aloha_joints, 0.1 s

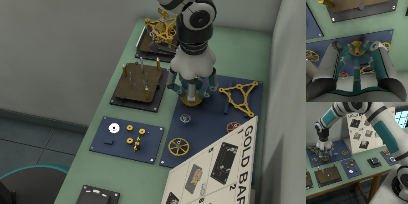R joints 9 50 90 0 41 -3, 643 -88 46, 0 0 -100, 100 -10 0, 33, tips 0 -24 147, 24 -8 147, 15 20 147, -15 20 147, -23 -8 147. Torso joints 768. Base. Camera 421 -609 711, 14 61 -78, 95 -30 -6
[0.150, 0.865, 1.563, -0.004, 0.713, -0.049, 0.21, 0.000, -0.024, 0.147, 0.024, -0.008, 0.147, 0.015, 0.020, 0.147, -0.015, 0.020, 0.147, -0.023, -0.008, 0.147, 0.768, 0.000, 0.000, 0.000]

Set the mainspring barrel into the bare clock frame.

[0.149, 0.879, 1.559, -0.004, 0.703, -0.048, 0.18, 0.000, -0.023, 0.146, 0.022, -0.007, 0.146, 0.014, 0.018, 0.146, -0.014, 0.018, 0.146, -0.022, -0.007, 0.146, 0.768, 0.000, 0.000, 0.000]
